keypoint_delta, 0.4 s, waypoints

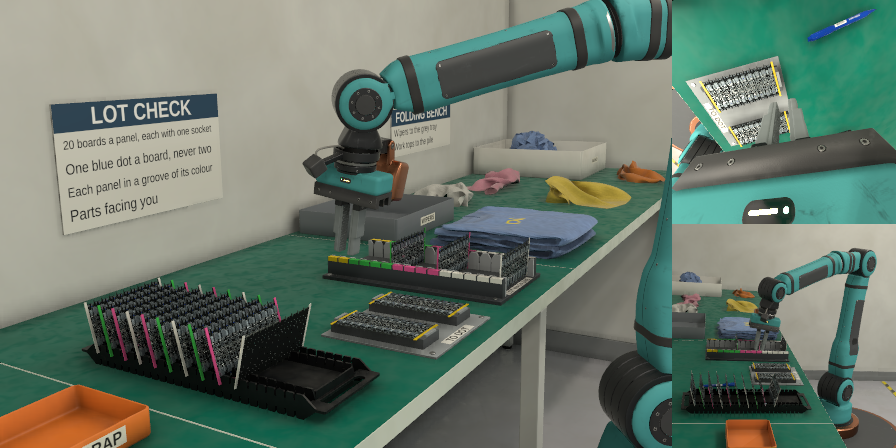R 10 270 1146, -12 99 9, -83 -15 54, 14. Camera 407, -1 20 98, 100 3 0

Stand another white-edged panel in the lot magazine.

R445501337485499509485494508
